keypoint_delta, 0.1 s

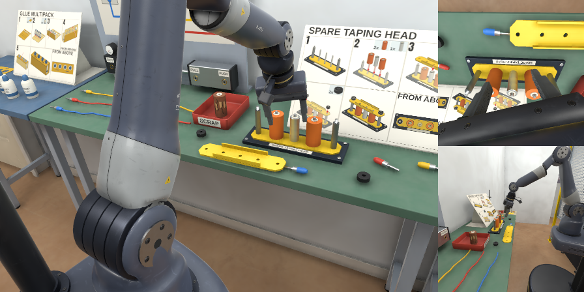R 129 440 760, 19 96 21, -97 14 20, 72. Camera 565, -5 56 83, 100 9 0

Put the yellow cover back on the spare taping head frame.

R461517508483505522485506440
